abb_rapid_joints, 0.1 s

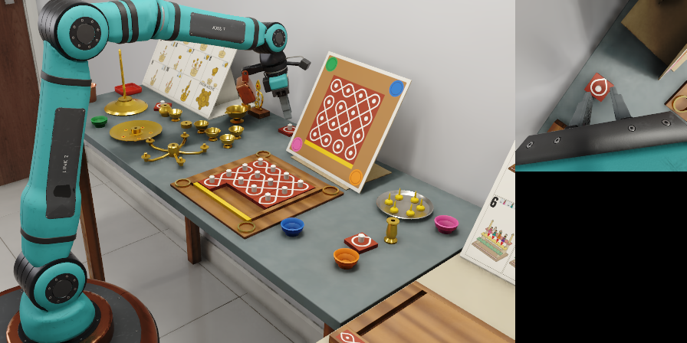R joints -9 10 97 -11 62 -135, 790 74 67, 22 -14 -97, -53 -85 0, 32. Camera -83 -1249 703, 45 76 -46, 86 -51 0
MoveAbsJ [-8.7,9.8,96.6,-10.9,62.4,-135.0], vmax, fine, tool0;
g_MoveTo 32.3;

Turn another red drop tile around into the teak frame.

MoveAbsJ [-8.9,10.9,96.3,-11.2,61.3,-135.5], vmax, fine, tool0;
